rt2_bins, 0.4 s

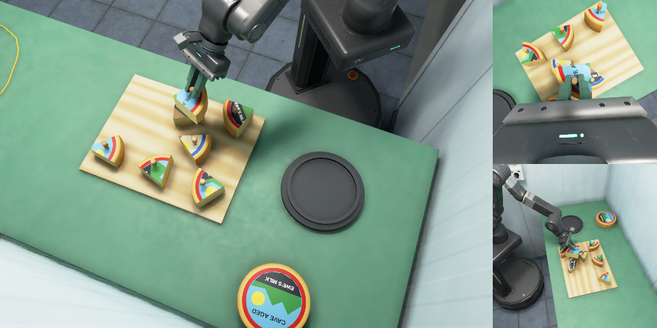R 204 -602 1010, 18 -49 -85, -94 -35 0, 13. Camera 744 -684 1826, -35 14 -92, 38 92 0

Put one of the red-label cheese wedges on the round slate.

0 174 176 128 128 128 185 231
